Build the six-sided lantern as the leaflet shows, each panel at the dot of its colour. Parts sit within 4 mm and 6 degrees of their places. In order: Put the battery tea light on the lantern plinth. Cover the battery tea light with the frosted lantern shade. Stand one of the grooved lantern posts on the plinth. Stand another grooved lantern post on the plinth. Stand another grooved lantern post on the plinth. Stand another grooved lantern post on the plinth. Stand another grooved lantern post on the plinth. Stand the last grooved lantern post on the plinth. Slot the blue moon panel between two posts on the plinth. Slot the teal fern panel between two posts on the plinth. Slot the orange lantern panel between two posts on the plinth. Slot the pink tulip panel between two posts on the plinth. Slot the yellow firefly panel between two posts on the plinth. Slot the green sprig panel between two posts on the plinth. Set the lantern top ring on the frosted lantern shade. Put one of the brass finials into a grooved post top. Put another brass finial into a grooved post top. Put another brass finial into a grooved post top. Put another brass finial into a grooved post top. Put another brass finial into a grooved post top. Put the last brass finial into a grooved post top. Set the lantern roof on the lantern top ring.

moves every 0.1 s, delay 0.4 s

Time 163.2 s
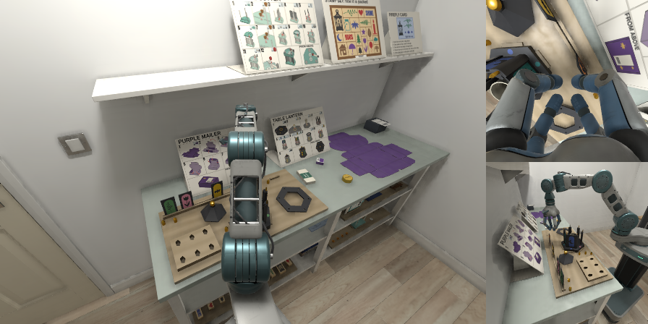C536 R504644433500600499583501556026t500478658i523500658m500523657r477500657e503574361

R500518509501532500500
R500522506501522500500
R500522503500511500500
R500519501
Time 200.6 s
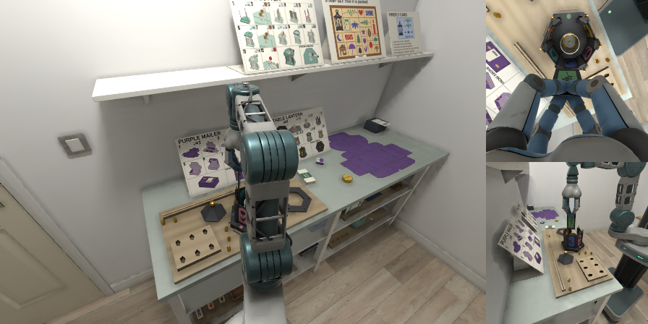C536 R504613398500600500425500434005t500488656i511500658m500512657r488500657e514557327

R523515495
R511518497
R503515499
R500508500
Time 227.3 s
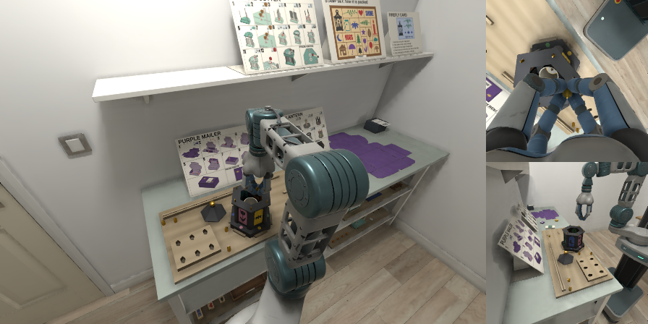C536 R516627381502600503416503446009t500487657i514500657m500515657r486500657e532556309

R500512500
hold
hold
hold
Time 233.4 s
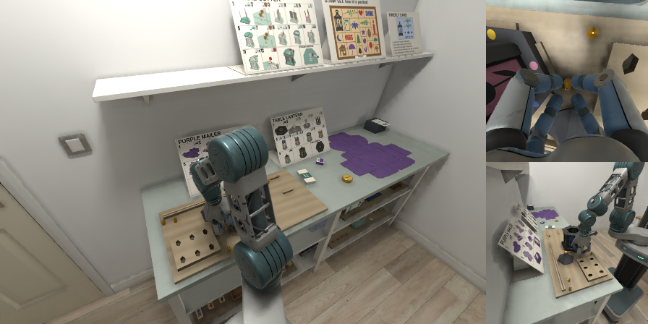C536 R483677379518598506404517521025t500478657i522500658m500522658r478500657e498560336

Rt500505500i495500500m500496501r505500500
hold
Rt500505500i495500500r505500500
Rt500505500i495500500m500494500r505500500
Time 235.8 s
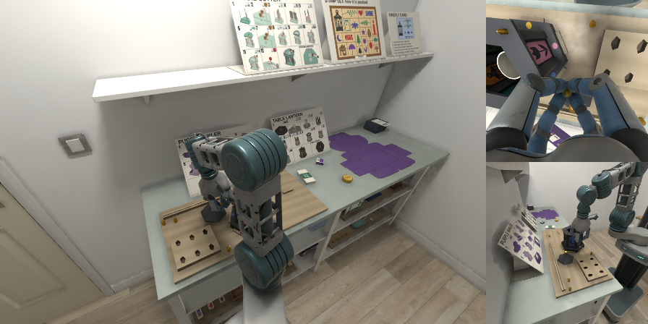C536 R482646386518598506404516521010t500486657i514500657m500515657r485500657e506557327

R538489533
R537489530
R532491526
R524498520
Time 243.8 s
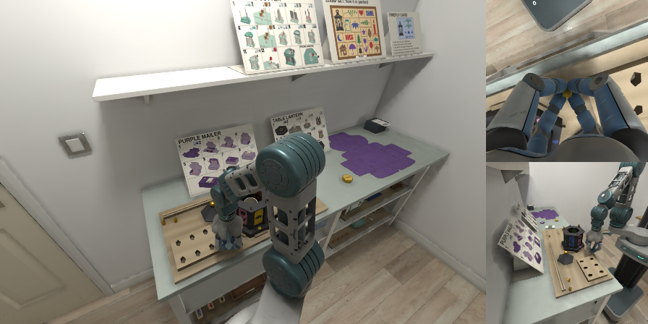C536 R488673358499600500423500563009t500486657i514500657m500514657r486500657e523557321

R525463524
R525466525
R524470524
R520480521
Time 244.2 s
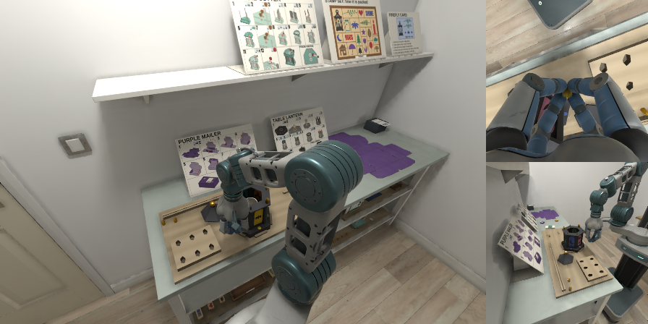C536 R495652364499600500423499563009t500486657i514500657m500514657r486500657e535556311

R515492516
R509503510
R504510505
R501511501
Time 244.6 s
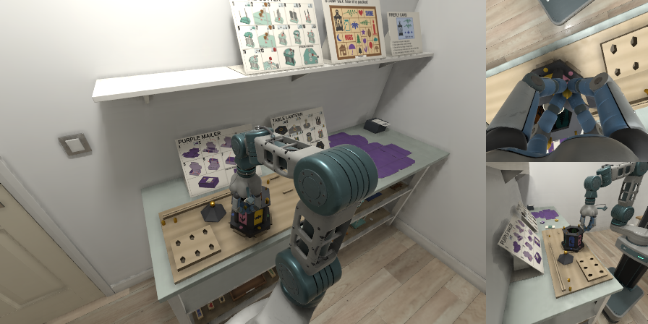C536 R504639372499600499422499563009t500486657i514500657m500514657r486500657e537556311

hold
R500501500
hold
hold
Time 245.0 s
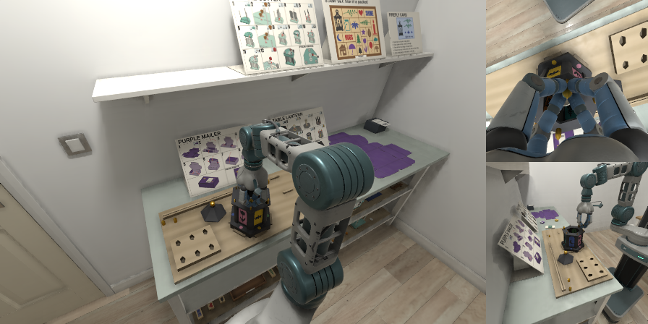C536 R509640377499600499423500563009t500486657i514500657m500514657r486500657e536556313

R499501500
R499503500
R499504500
R499505500
R499505499
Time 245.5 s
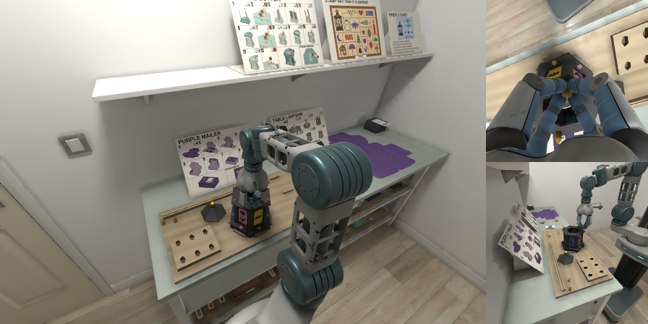C536 R509641377499600499423500563009t500486657i514500657m500514657r486500657e536556314

R500505499
R500504500
R500504500
R500505500
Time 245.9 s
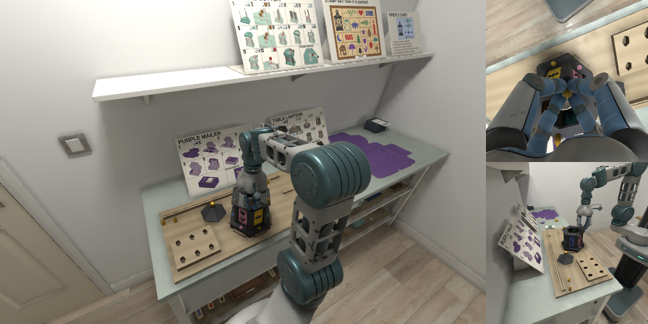C536 R508643377499600499423500563009t500486657i514500657m500514657r486500657e536556314

R500505500
R500504500
hold
R500500500
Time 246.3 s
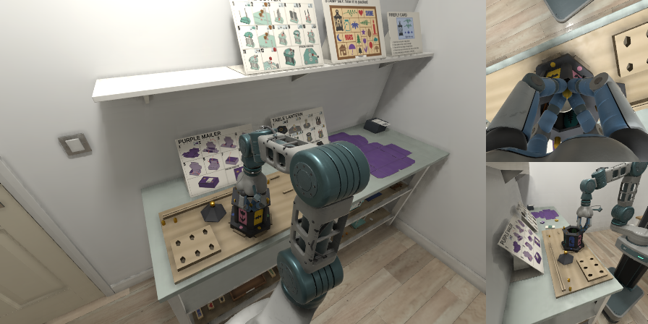C536 R508645377499600499423500563009t500486657i514500657m500514657r486500657e536556314

hold
hold
hold
hold
hold
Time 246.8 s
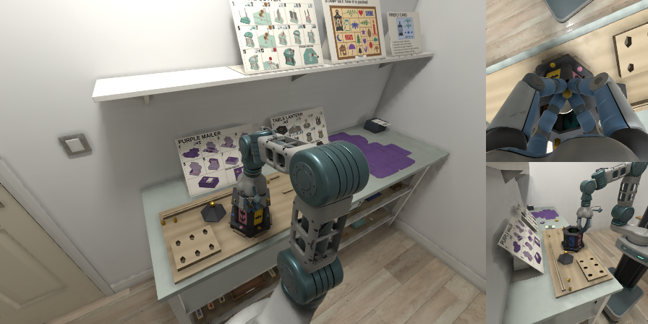C536 R508645377499600499423500563009t500486657i514500657m500514657r486500657e536556315

Rt500505498i492500496m500491495r509500495
R500501500t500502500i497500499m500497499r503500499
Rt500499500i501500500m500501500r499500500
R500499500t500497500i503500500m500503500r497500500
R500491500t500495500i505500500m500505500r495500500
R499482501t500493500i507500500m500507500r493500500
R496478501i505500500m500505500
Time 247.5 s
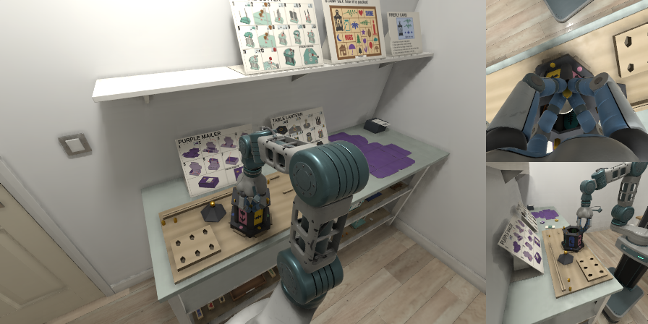C536 R508645377499600499423500563010t500486657i515500657m500515657r485500657e535556315

R490481501t500497500r497500500
R478490503r499500500
R466500505
R456508507500499500500
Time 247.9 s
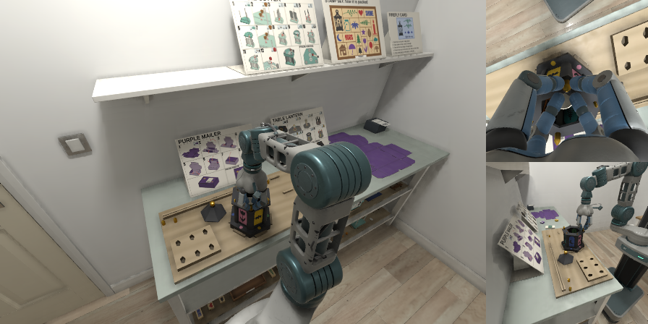C536 R508640377499600500423500563021t500480657i520500657m500520657r480500657e536556314

R451513508500498500500
R449516508501496501500
R449517508502493502500
R450517507502492502500
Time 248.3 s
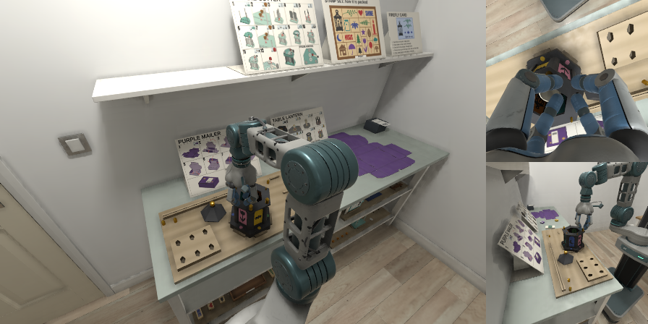C536 R497637379500600499422500563025t500478657i522500657m500522657r478500657e532556316

R450518507502492502500
R450518508503492502500
R450518508503491503500
R450520508503491503500
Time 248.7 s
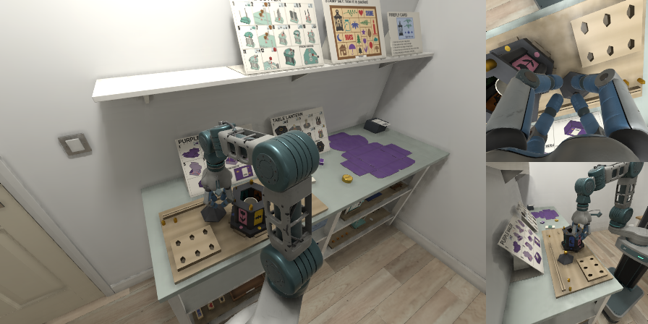C536 R473645383498600501417498556025t500478657i522500657m500522657r478500657e517558328

R451522508503492502500
R453524507503492501500
R455527506503492502500
R461531506502493502500e470520514
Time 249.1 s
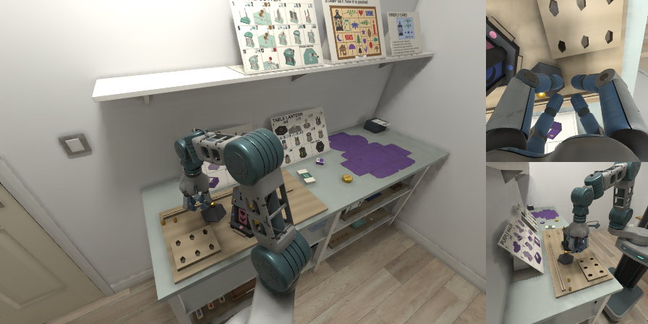C536 R452653387495600504411494545025t500478657i522500657m500522657r478500657e502562336

R469532506502494501500e474521513
R482528504
R492521502
R499512501
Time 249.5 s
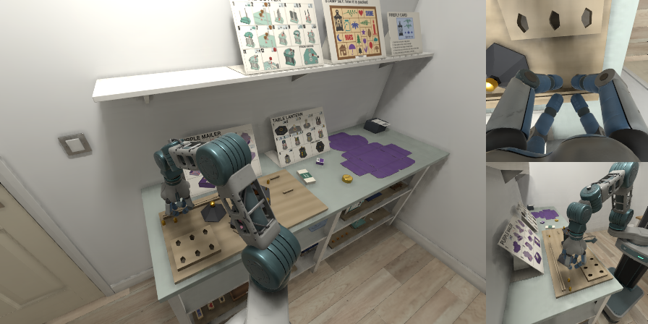C536 R435663389494600506407492536025t500478657i522500657m500522657r478500657e490567341

hold
R500500500
hold
R500501501
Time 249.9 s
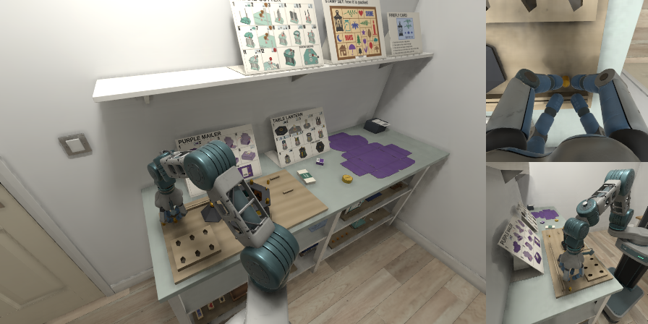C536 R428674391493600507406492532025t500478657i522500657m500522657r478500657e481575346

R500508502
R499515503
R499517503
R499515502
R500509501
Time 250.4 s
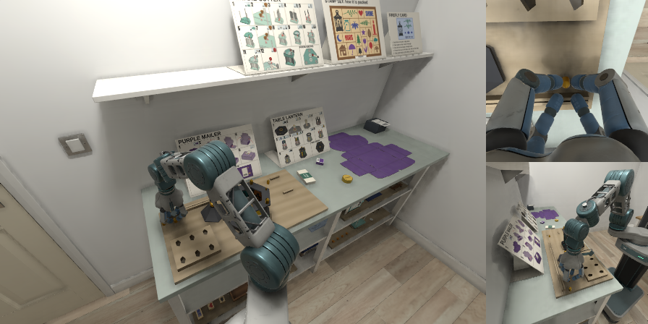C536 R428675391493600507406491532025t500478657i522500657m500522657r478500657e481575346

hold
hold
Rt500505500i496500500m500495500r505500500
hold
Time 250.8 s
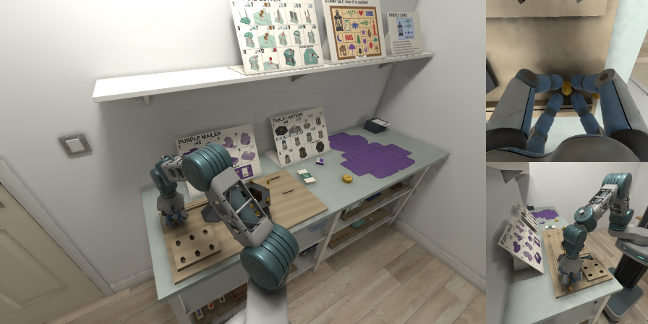C536 R427681392493600507406491532025t500478657i522500657m500522657r478500657e479578348

R499500500500500501500i496500500m500495500r505500500
Rt500505500i496500500m500495500r505500500
R500500500t500505500i496500500m500495500r505500500
Rt500505500i496500500m500495500r505500500
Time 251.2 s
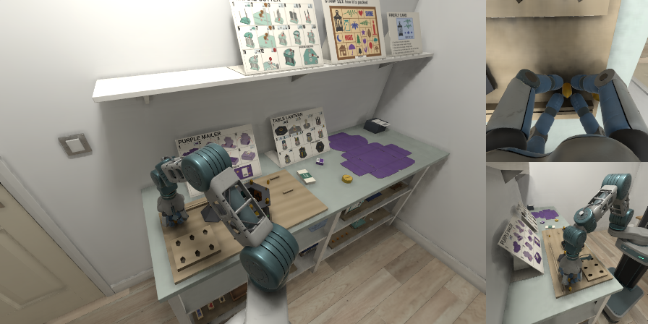C536 R427682392493600507406491532021t500480657i521500657m500520657r480500657e479578349

Rt500499500i496500501m500500499r500500499
R500501500t500503498i497500498m500495497r505500497
Rt500506497i492500496m500490495r509500495
Rt500508496i490500494m500488494r512500494
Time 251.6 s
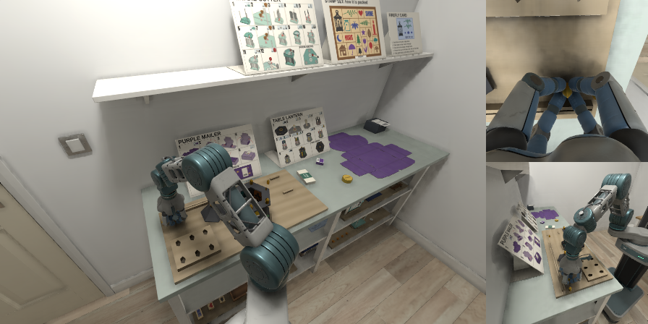C536 R427681392492599507406491532012t500485658i516500658m500516658r485500658e479578349

R500499500t500506497i492500496m500491496r509500496
R500492500t500506497
R502482499m500491496
R508471500
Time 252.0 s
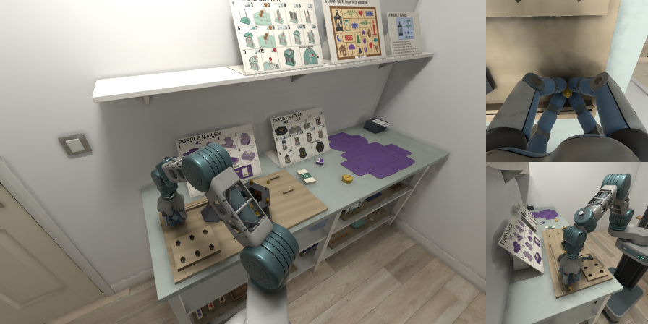C536 R427682392492599507406491532010t500486657i515500657m500515657r486500657e479578349

R515463503
R525461507
R534464509t500507497i491500495m500489495r510500495
R541469510t500508496i489500494m500488494r511500494
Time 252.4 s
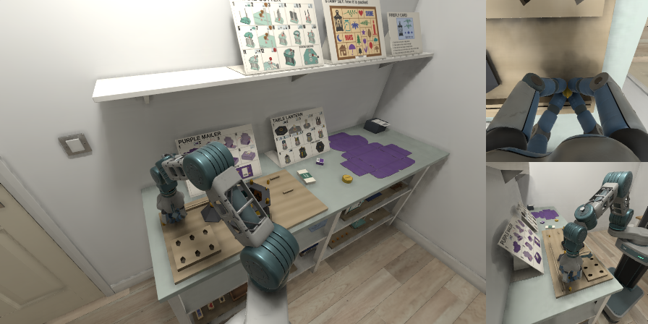C536 R428677392492599507406490532010t500486657i515500657m500515658r486500657e480576348

R544473511m500487494r512500494
R546476510
R547477510
R547477510
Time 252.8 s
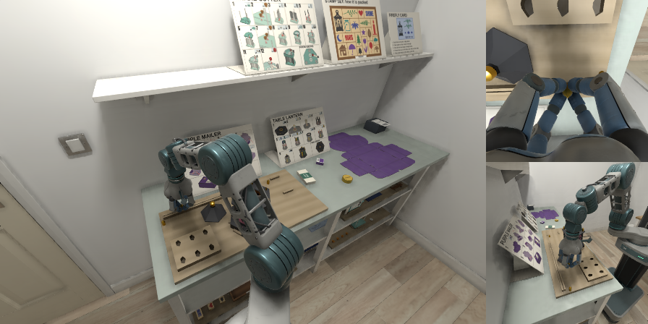C536 R442659395492599507406490532010t500486657i515500657m500515657r486500657e494567343

R547477509
R547477508
R547478509e528497492
R547480510
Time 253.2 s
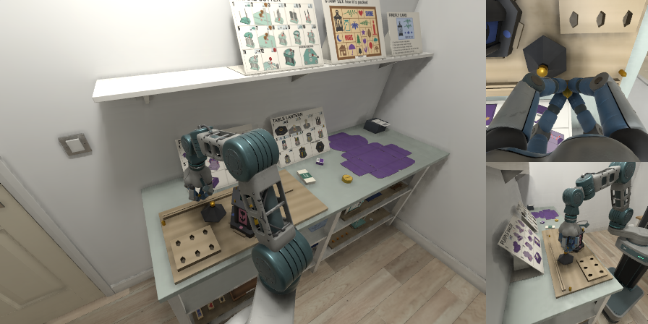C536 R462649399492599507406490532009t500486657i515500657m500515658r486500657e508563339

R545483509
R537490507
R527498505
R515507503
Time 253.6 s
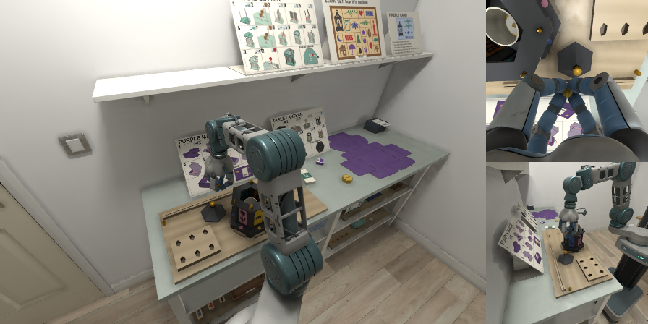C536 R482640403492599507406490532009t500486657i515500657m500515658r486500657e520561335

R506512501
R501509500
R500503500
hold
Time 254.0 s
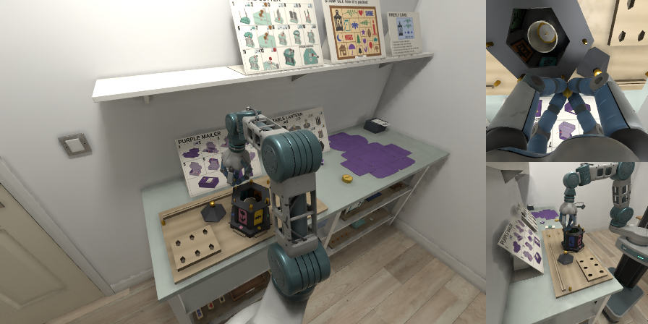C536 R494638405492599507406490532009t500486657i515500657m500515658r486500657e525560334

hold
R500500500
R500502500
R500504500
R500506500
R500506499
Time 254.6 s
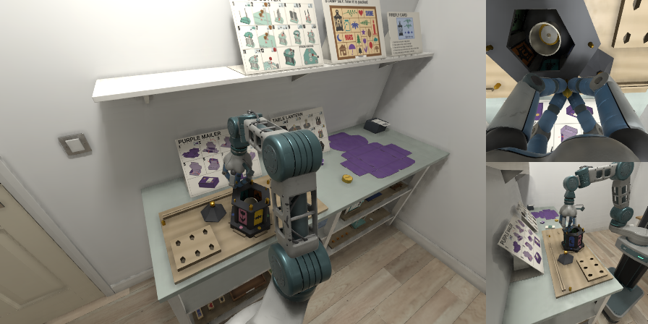C536 R494641405492599507406491532009t500486657i515500657m500515658r486500657e525561335

R500505499
R500505500i488500494m500487493r511500495
R500506500
R500505500
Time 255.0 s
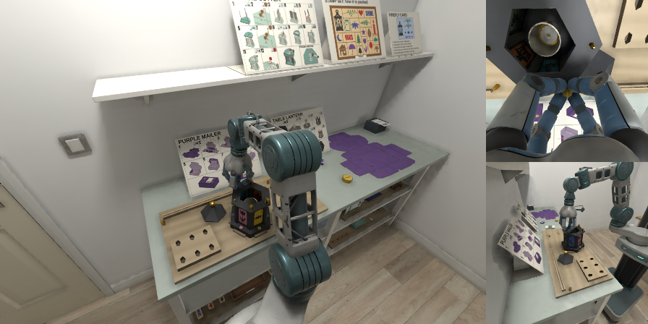C536 R495643405492599507406491532009t500486657i515500657m500515658r486500657e525561335

R500503500
hold
hold
R500502500t500504499i494500497m500493497r506500498
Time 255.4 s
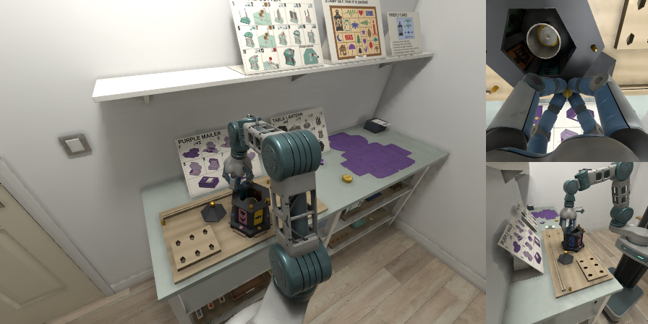C536 R495645405492599507406491532009t500486657i515500657m500514658r486500657e525561335

Rt500499500i501500500m500499500r499500500
Rt500498500i502500500m500502500r498500500
R500500500t500495500i504500500m500504500r496500500
R501492499t500493500i507500500m500507499r493500499
R502483499t500492500
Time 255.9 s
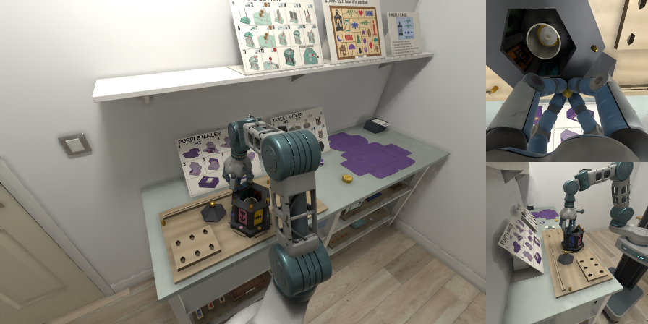C536 R495645405492599507406491532010t500486657i515500657m500515658r486500658e525561336

R505477501500501500500t500496500i503500500
R509477506500502500500m500501500r498500500
R516484514500506500500
R523493523499511500500
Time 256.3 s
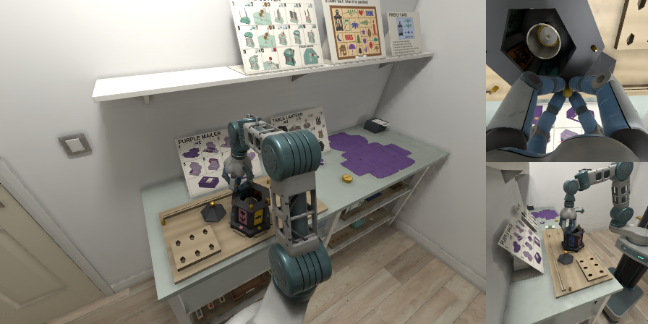C536 R495644405492599507406491532018t500482657i519500657m500519658r482500658e525561335

R529503532499517500500
R533510537499521500500
R533516538499523500500
R532519537500524500500e506519531
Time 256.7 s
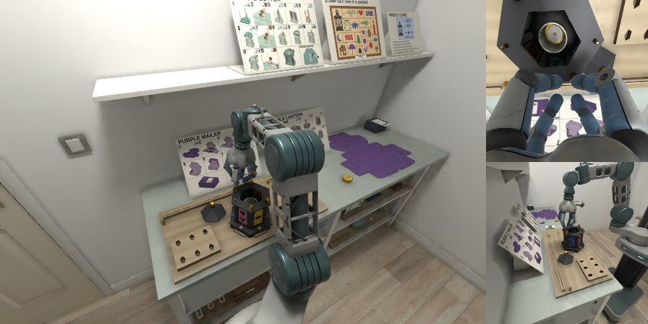C536 R500635409493599507408490538025t500478657i522500657m500522657r478500657e527561337

R530523537500524500500e507522531
R530526537500524500500
R527529536501524500500
R524531535501524500500
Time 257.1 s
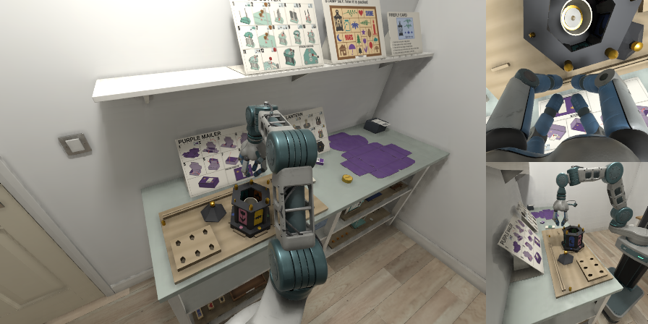C536 R512639422494600507421491561025t500478657i522500657m500522657r478500657e527566347

R523534533501523500500
R521538531501523500500
R516541526501519500500
R511541520502513500500
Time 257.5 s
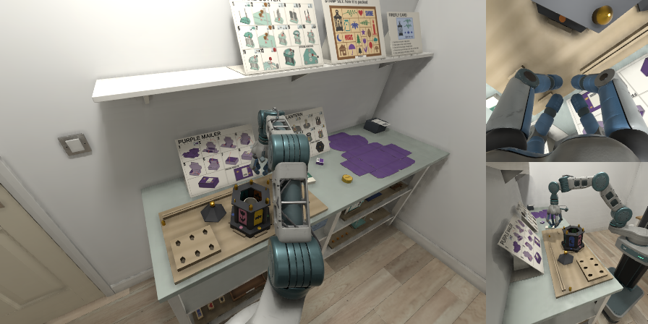C536 R525649437496600507447492585025t500478657i522500657m500522657r478500657e530576360

R505533512502507499500
R502522506
R499511503
hold
